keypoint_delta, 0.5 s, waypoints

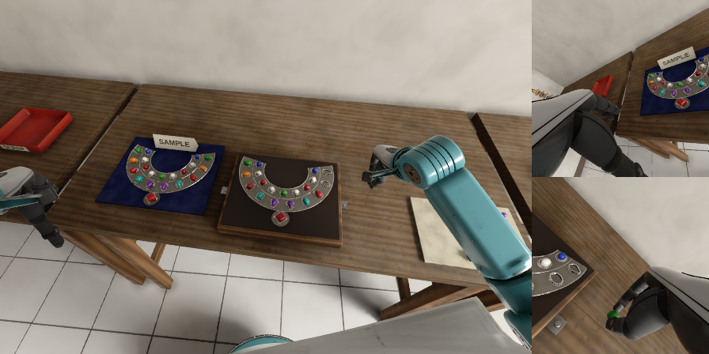R 264 510 376, 0 100 1, 12 -1 99, 3, tips 15 34 124, 16 60 126, 7 43 72. L -372 394 218, -1 100 1, 53 2 -85, 96, tips 15 12 123, 21 -106 124, 4 -106 125. Base. Head -12 53. Camera 593, 0 80 60, 100 0 0

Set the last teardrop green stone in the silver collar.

R412506555501499504499499495t501502500i500498499m500500500 L500500500500500500500500500
